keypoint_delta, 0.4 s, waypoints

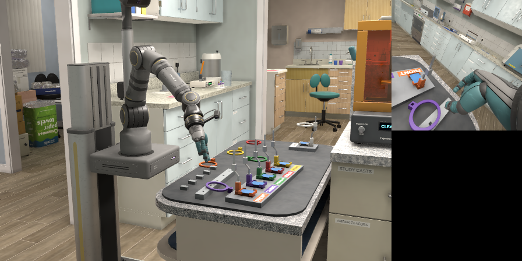R 31 357 1344, 29 94 -16, -15 -12 -98, 15, tips 13 20 105, 13 58 105, 5 36 62. Base. Camera 481, 0 19 98, 100 1 0

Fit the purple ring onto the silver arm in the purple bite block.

R553574487521491532521502532t500500500i500499500m500500500 B500500500
